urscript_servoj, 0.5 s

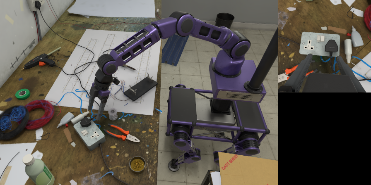R joints -22 58 19 54 -12 46 -11, 659 407 118, 28 30 -91, 73 -69 0, 63. Torso joints 82. Camera 380 970 860, 9 -69 -72, -99 -13 0
servoj([-0.3839, 1.0130, 0.3278, 0.9411, -0.2058, 0.8063, -0.1955])
rq_move(55)
set_torso([0.082])

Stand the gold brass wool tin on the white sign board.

servoj([-0.5938, 0.9736, 0.2623, 0.9706, -0.2338, 0.9480, 0.0124])
rq_move(23)
